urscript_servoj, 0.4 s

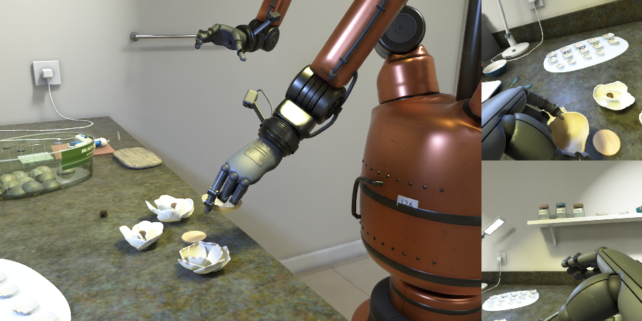R joints 38 16 -6 128 -81 -69 72, 437 -283 282, 44 80 -42, 87 -25 43, 81, tips 13 -10 103, 18 89 104, 3 90 105, -11 90 102. L joints -4 54 3 104 39 -32 -1, 605 68 75, 31 -43 -85, -81 -58 0, 31, tips 12 -8 104, 12 -67 105, 5 -37 55, -8 -36 48. Torso joints 229. Camera 864 659 328, -43 -86 -28, -89 45 0
servoj([0.6716, 0.2800, -0.1036, 2.2380, -1.4159, -1.2029, 1.2586]) # right
rq_move(0) # right
set_thumb([0.013, -0.010, 0.103]) # right
set_index([0.018, 0.089, 0.104]) # right
set_middle([0.003, 0.090, 0.105]) # right
set_ring([-0.011, 0.090, 0.102]) # right
servoj([-0.0729, 0.9429, 0.0463, 1.8085, 0.6791, -0.5654, -0.0171]) # left
rq_move(156) # left
set_thumb([0.012, -0.008, 0.104]) # left
set_index([0.012, -0.067, 0.105]) # left
set_middle([0.005, -0.037, 0.055]) # left
set_ring([-0.008, -0.036, 0.048]) # left
set_torso([0.229])

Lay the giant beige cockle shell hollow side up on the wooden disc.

servoj([0.6715, 0.2794, -0.1036, 2.2388, -1.4156, -1.2028, 1.2580]) # right
servoj([-0.1257, 1.0557, 0.0263, 1.6661, 0.7532, -0.5447, -0.0549]) # left
rq_move(204) # left
set_thumb([0.013, -0.015, 0.105]) # left
set_index([0.013, -0.060, 0.104]) # left
set_middle([0.005, -0.038, 0.055]) # left
